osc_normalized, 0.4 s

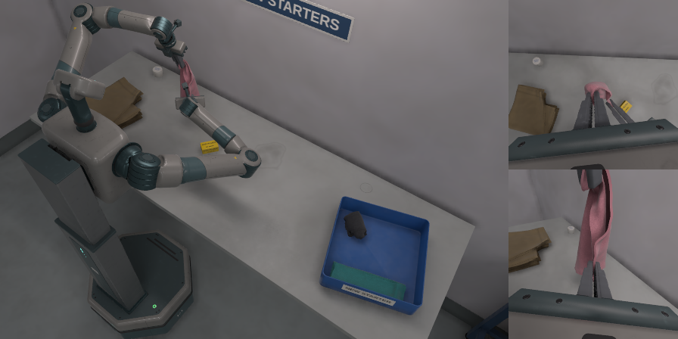R 619 54 260, 62 59 -52, 69 -72 1, 4. L 640 115 410, 36 8 -93, 21 -98 0, 6. Base. Camera -426 -1042 1565, 52 35 -78, 59 -81 2

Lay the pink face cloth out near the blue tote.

[-0.034, -0.067, 0.013, -0.058, 0.059, 0.030, 0.90, 0.001, -0.015, -0.018, 0.003, 0.034, -0.382, 0.91, 0.000, 0.000, 0.000]
